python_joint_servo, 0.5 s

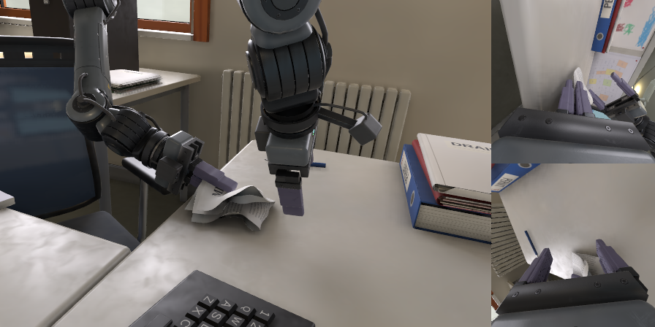R joints 57 12 -87 38 -43 10 -64, 603 -53 78, 15 51 -85, -5 -85 -53, 84. L joints 12 2 -74 46 50 -6 -50, 485 4 19, 93 -16 -32, 31 -9 95, 7. Torso joints 530. Base. Camera 599 -557 291, -14 92 -36, 98 18 7
right.servo_j([1.001, 0.208, -1.510, 0.666, -0.748, 0.174, -1.124])
right.gripper.move(0.084)
left.servo_j([0.215, 0.026, -1.297, 0.810, 0.881, -0.097, -0.874])
left.gripper.move(0.007)
torso.move(0.530)
base.move(0.000, 0.000, 0.000)

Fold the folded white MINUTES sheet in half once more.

right.servo_j([0.996, 0.256, -1.489, 0.881, -0.793, -0.005, -1.022])
right.gripper.move(0.008)
left.gripper.move(0.004)
base.move(0.000, 0.000, -0.001)
